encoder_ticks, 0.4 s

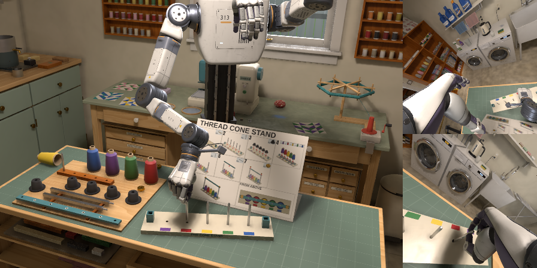R joints 25 23 -36 76 -4 -65 66, 620 -265 99, 6 -3 -100, 86 -50 7, 0, tips 18 36 106, 19 54 108, 6 44 64, -10 41 58, -22 41 52. L joints 111 2 -77 78 71 -98 73, 558 -96 634, 0 0 -100, -100 0 0, 96, tips 15 12 123, 21 -106 124, 4 -106 125, -13 -107 122, -28 -104 102. Torso joints 926. Base. Camera 1739 -423 840, -90 16 -40, 17 99 2
2336,2311,1635,2911,2004,1307,2795,0,18,36,106,19,54,108,6,44,64,-10,41,58,-22,41,52,3307,2070,1170,2935,2860,932,2877,96,15,12,123,21,-106,124,4,-106,125,-13,-107,122,-28,-104,102,926,0,0,2048

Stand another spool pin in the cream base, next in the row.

2337,2307,1634,2900,2001,1315,2797,0,18,39,105,19,51,106,6,44,64,-10,41,58,-21,42,52,3307,2071,1170,2935,2860,932,2877,96,15,12,123,21,-106,124,4,-106,125,-13,-107,122,-28,-104,102,926,0,0,2048
